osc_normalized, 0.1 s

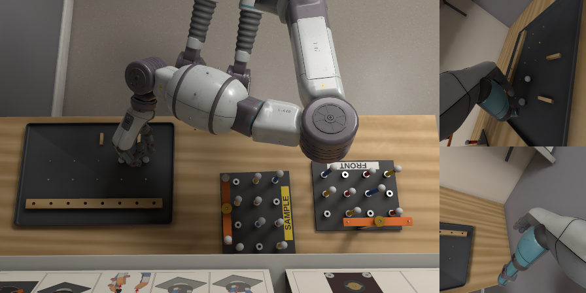R 734 -474 317, 0 0 -100, 98 -20 0, 119, tips 21 -14 152, 30 130 154, 6 130 155. L 647 -43 57, 26 34 -90, -90 43 -10, 15, tips 21 -33 153, 23 -82 155, 8 -55 93. Camera 854 236 1154, -26 -7 -96, -29 96 0

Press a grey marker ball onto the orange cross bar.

[0.000, 0.000, 0.000, 0.000, 0.000, 0.000, -1.00, 0.000, 0.000, 0.000, 0.000, 0.000, 0.000, 0.000, 0.000, 0.000, 0.003, 0.001, -0.041, 0.000, 0.000, 0.000, 0.74, 0.000, -0.007, 0.000, 0.000, 0.000, 0.000, 0.000, 0.000, 0.000]
